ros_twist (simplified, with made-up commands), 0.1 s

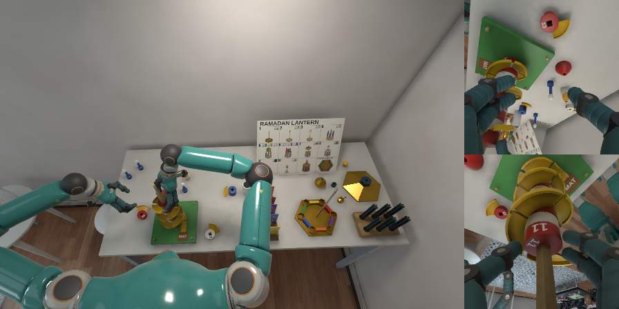R 390 53 249, -26 31 -92, -78 -62 1, 46, tips 0 -32 145, 12 32 146, -12 32 147. L 422 206 215, 17 -38 -91, 91 42 0, 61, tips 0 39 145, 12 -39 146, -12 -38 147. Base. Camera -16 -199 1112, 57 -2 -82, -6 -100 -1

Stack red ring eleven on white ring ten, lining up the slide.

right_twist: {linear: {x: 0.083, y: -0.109, z: 0.130}, angular: {x: 0.00, y: 0.00, z: 0.00}}
right_gripper: {position: 0.063}
right_thumb: {thumb_x: 0.000, thumb_y: 0.000, thumb_z: 0.000}
right_index: {index_x: 0.000, index_y: -0.010, index_z: 0.000}
right_middle: {middle_x: 0.000, middle_y: 0.000, middle_z: 0.000}
left_twist: {linear: {x: 0.008, y: 0.028, z: -0.172}, angular: {x: 0.01, y: -0.01, z: 1.48}}
left_gripper: {position: 0.061}
left_thumb: {thumb_x: 0.000, thumb_y: 0.000, thumb_z: 0.000}
left_index: {index_x: 0.000, index_y: 0.000, index_z: 0.000}
left_middle: {middle_x: 0.000, middle_y: 0.000, middle_z: 0.000}
cmd_vel: {linear: {x: 0.000, y: 0.000}, angular: {z: 0.00}}
